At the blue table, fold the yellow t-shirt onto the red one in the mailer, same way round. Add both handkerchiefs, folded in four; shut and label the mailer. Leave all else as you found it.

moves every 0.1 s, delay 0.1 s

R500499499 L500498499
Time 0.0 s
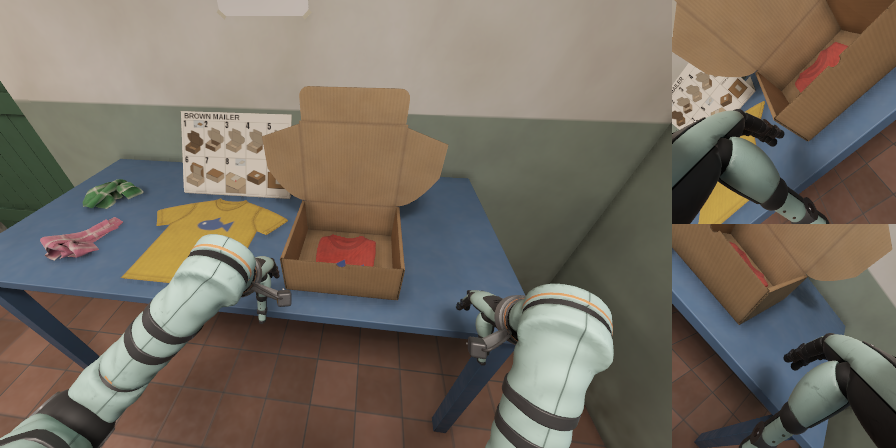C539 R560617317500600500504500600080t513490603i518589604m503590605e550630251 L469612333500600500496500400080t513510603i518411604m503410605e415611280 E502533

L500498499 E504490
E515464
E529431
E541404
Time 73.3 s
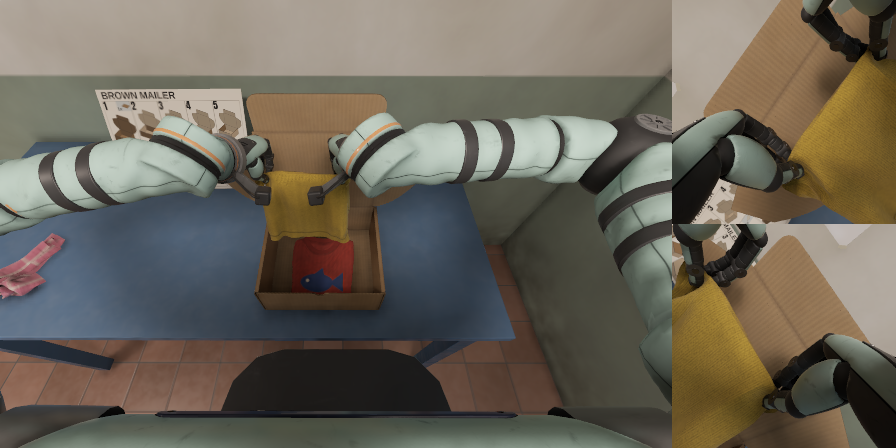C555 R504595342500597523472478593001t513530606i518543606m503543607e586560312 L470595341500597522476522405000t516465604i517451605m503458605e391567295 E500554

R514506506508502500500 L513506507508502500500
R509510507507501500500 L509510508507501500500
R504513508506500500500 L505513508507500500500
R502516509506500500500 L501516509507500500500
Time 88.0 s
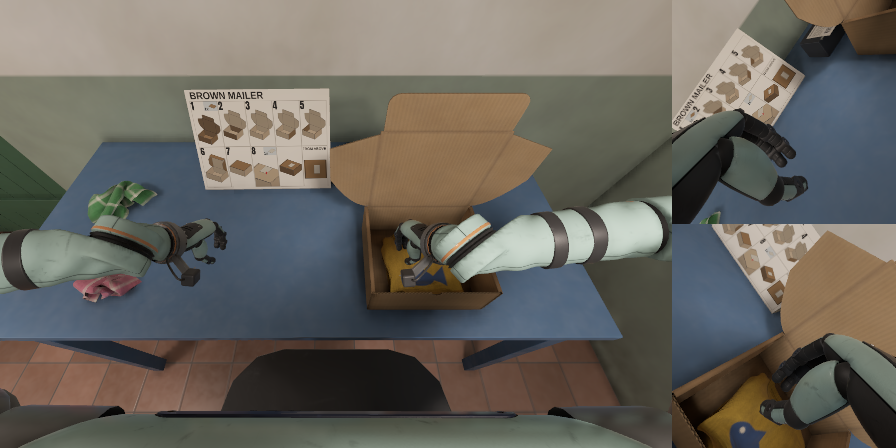C555 R535627319500600500475500597020t513523604i518555605m504556606e614566292 L440627319500600500474500404020t512477604i518444605m504444605e370560265 E500554

B500571500
B500572500
B500571500
B500570500
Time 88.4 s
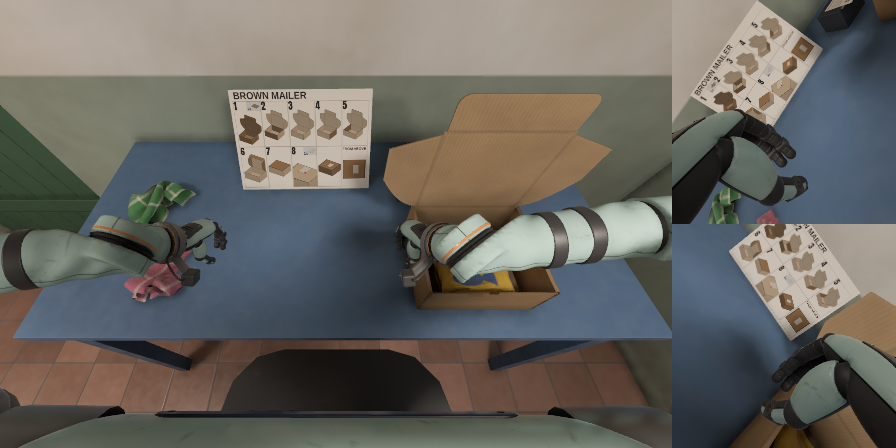C555 R536627319500600500475500597020t513523604i518555605m504556606e614566292 L440627319500600500474500404020t512477604i518444605m504444605e370560265 E500554

B500569500
B500566500
B500563500
L502498499 B500560500
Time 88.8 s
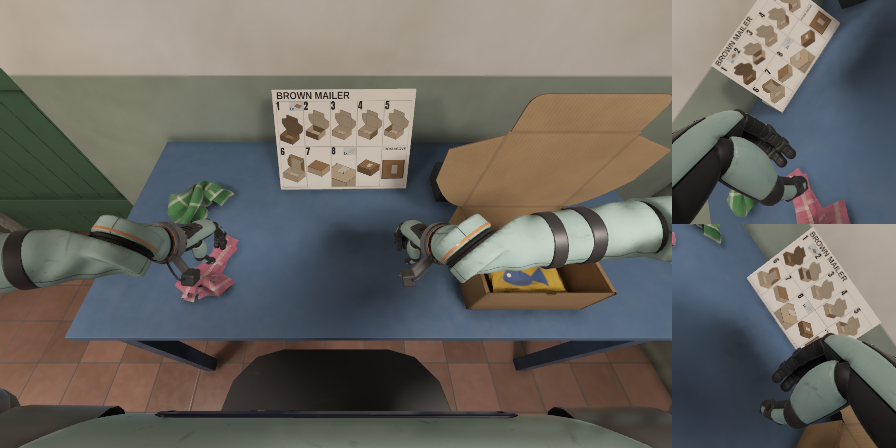C555 R536627319500600500475500597020t513523604i518555605m504556606e615566292 L441627319500600500473500404020t512477604i518444605m504444605e371560265 E500554

B500557500
B500552500
B500548500
B500543500
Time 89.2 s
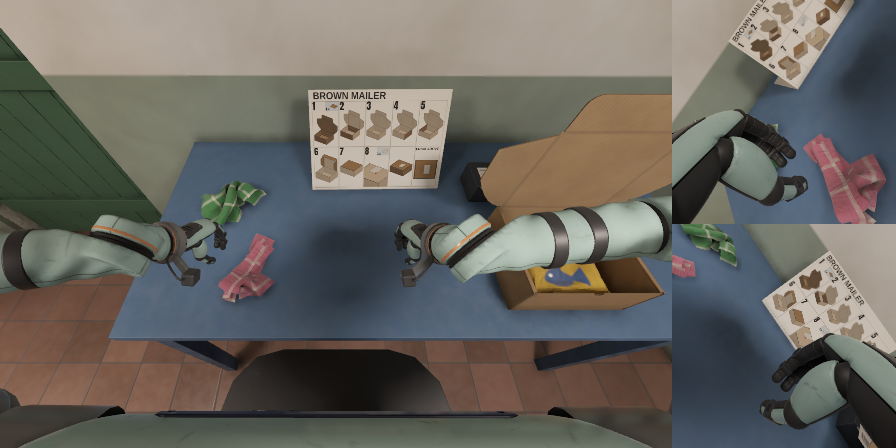C555 R536627319500600500475500597020t513523604i518555605m504556606e616566292 L441627319500600500473500404020t512477604i518444605m504444605e371560266 E500554

B500537499
B500532499
B500527500
B500521500
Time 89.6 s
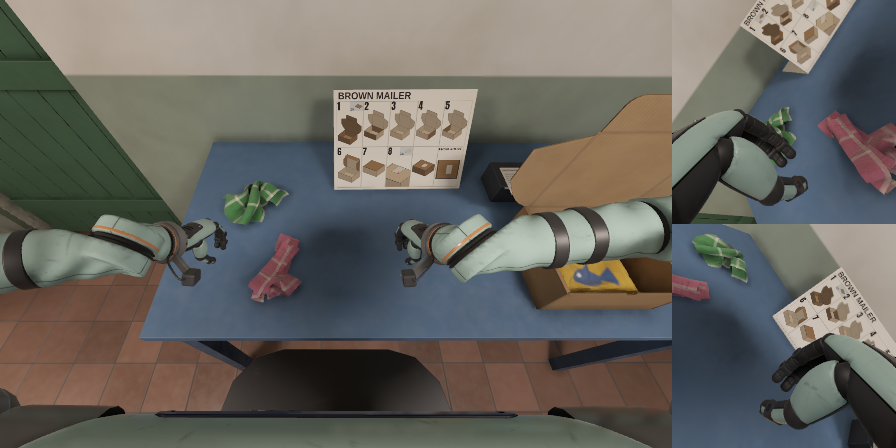C555 R536627319500600500475500597020t513523604i518555605m504556606e616566292 L441627319500600500473500404020t512477604i518444605m504444605e372560266 E500554

B500514500
B500508500
hold
hold
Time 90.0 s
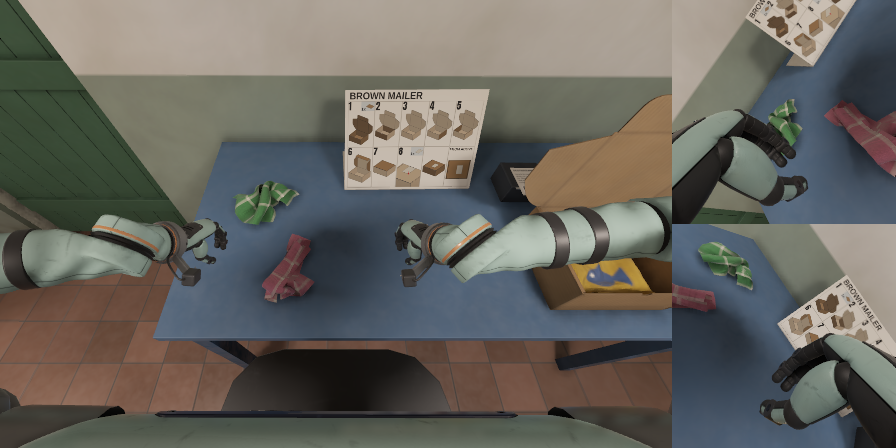C555 R536627319500600500475500597020t513523604i518555605m504556606e616566292 L441627319500600500473500404020t512477604i518444605m504444605e372560266 E500554

hold
hold
hold
hold
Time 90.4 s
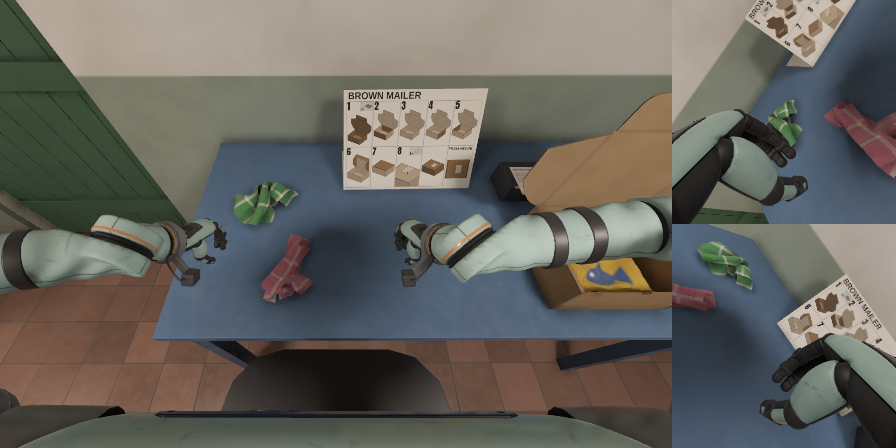C555 R535627319500600500475500597020t513523604i518555605m504556606e614566292 L440627319499600500474500404020t512477604i518444605m504444605e370560265 E500554

E510500
E526500
E537500
E531500
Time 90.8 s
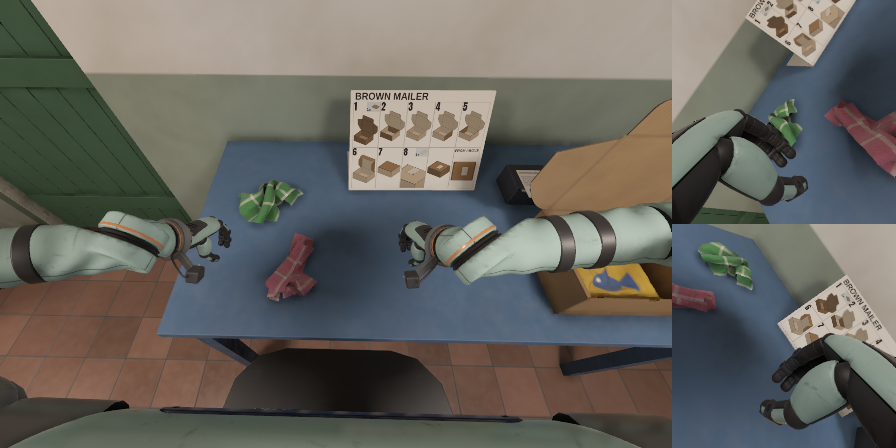C555 R539627317500600500479500598020t513523604i518555605m504556606e617566287 L444627322500600500470500405020t512477604i518444605m504444605e372560271 E502554

hold
hold
hold
hold
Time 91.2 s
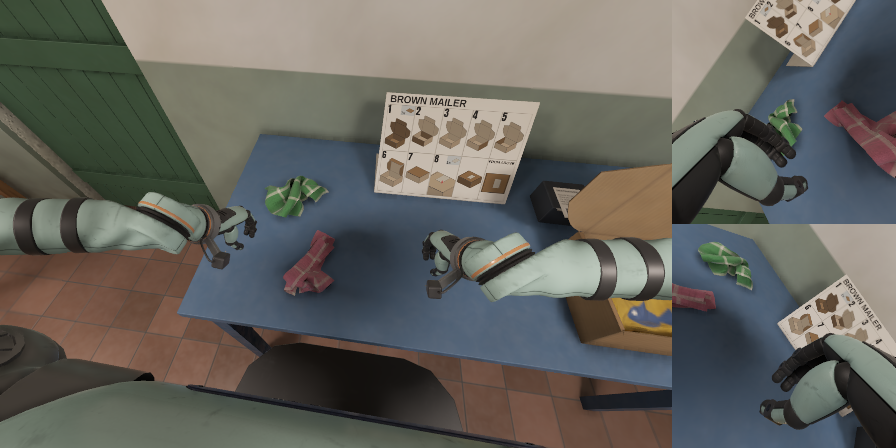C555 R548627313500600500489500599020t513523604i518555605m504556606e622566275 L453627327500600500460500408020t512477604i518444605m504444605e376560284 E508554

hold
hold
L505503503t500502500i500498500m500498500
L510508509500499500500
L515512514m500499500
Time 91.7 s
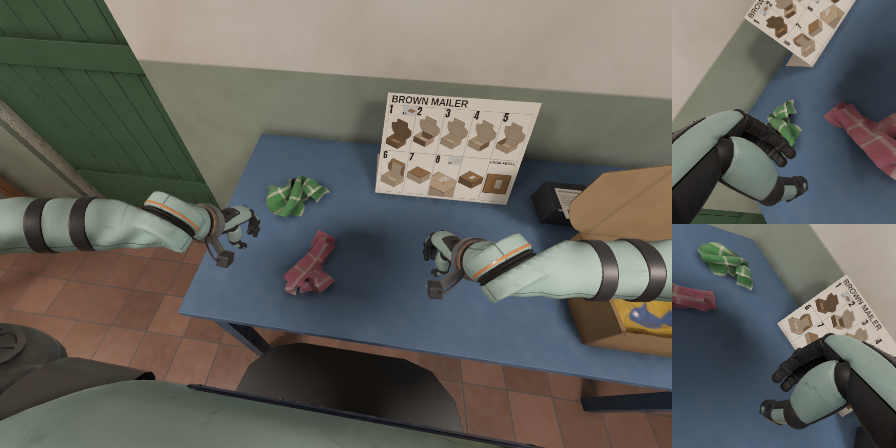C555 R548627313500600500489500599020t513523604i518555605m504556606e622566275 L455629329500600500460500408022t512478604i518443605m504443605e377561285 E509554

L518514516500499500500
L519516517501498500500
L520516518501498500500
L520516518
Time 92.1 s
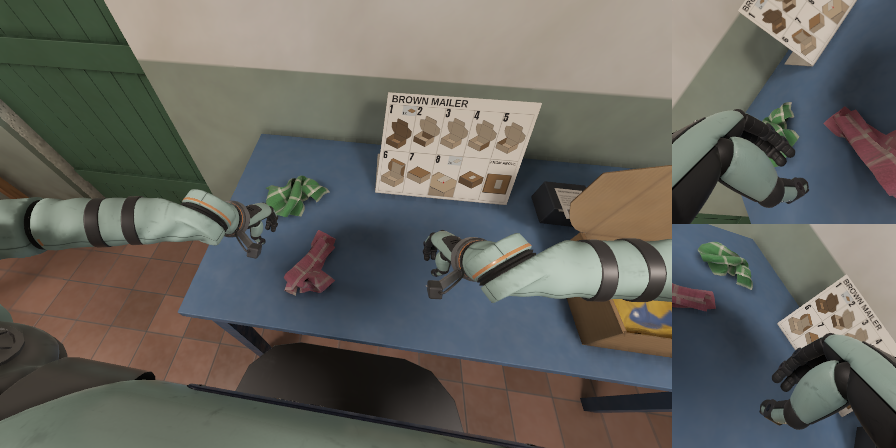C555 R548627313500600500489500599020t513523604i518555605m504556606e622566274 L463636336500600500462500407024t512479604i518442605m504442605e384572292 E509554

L519516517500499500500
L519516517501498500500
L519516518501498499500
L519516518
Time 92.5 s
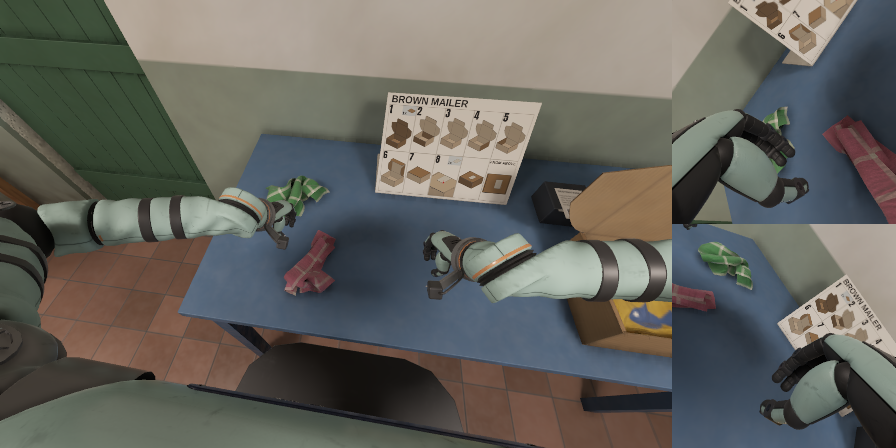C555 R548627313500600500489500599020t513523604i518555605m504556606e622566274 L472644345500600500464500407024t512479604i518442605m504442605e393581299 E509554

L520516518500498500500
L519516517501498500500
L517518516501499500500e524512509
L515521514e523511508
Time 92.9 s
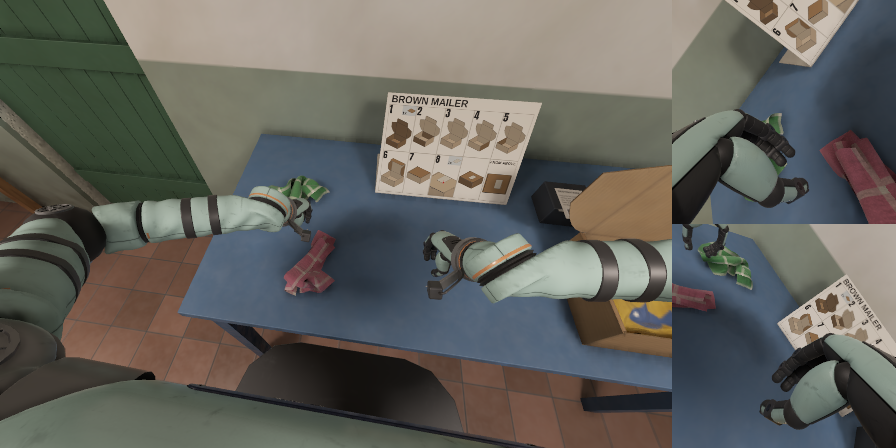C555 R548627312500600500489500599020t513523604i518555605m504556606e622566274 L480652353500600500466500406024t512479604i518442605m504442605e404588303 E509554

L514522513e522512505
L512522511e521512503
L510521509e519511502
L507516507e515509501
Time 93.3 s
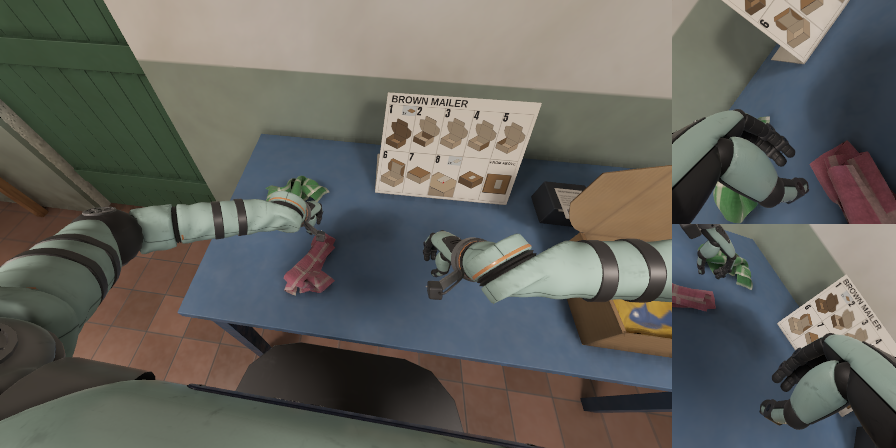C555 R548627312500600500489500599020t513523604i518555605m504556606e622566274 L486663359500600500466500406024t512479604i518442605m504442605e414593306 E509554

L505510504e511506501
L503504501
L500500500
L499499499
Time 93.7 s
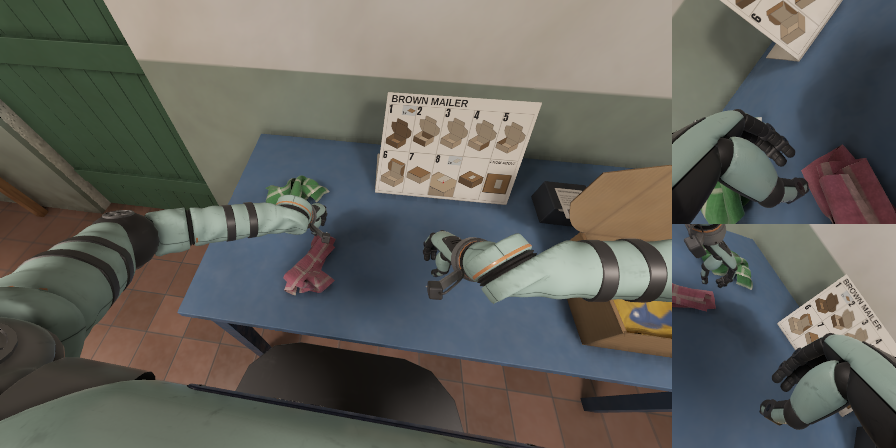C555 R548627312500600500489500599020t513523604i518555605m504556606e622566274 L488667361500600500466500406024t512479604i518442605m504442605e419596306 E509554

hold
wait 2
L499502499
L499506499
L499510499
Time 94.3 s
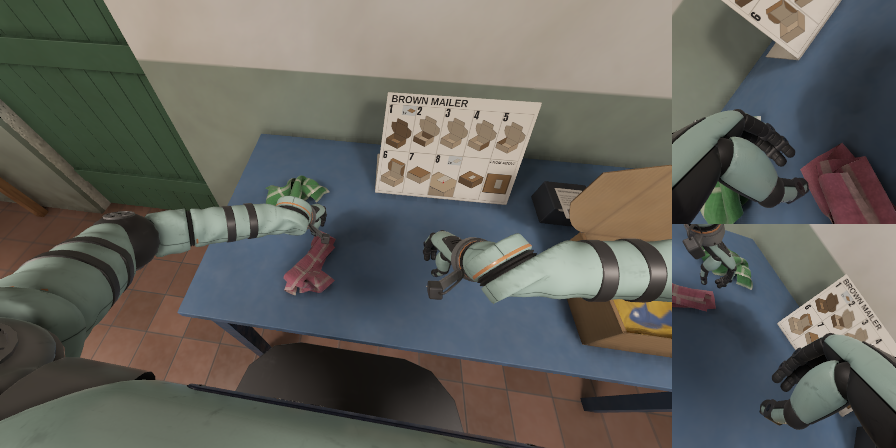C555 R548627312500600500489500599020t513523604i518555605m504556606e622566274 L488668361500600500466500406024t512479604i518442605m504442605e419596306 E509554

L499513499
L498513499
L498511499
L499508499
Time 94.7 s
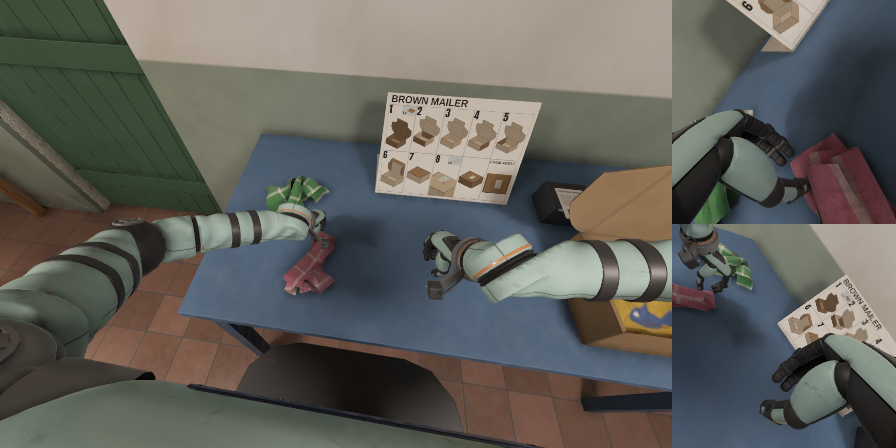C555 R548627312500600500489500599020t513523604i518555605m504556606e622566274 L487674361500600500466500406024t512479604i518442605m504442605e421599305 E509554

L499506500
hold
hold
hold
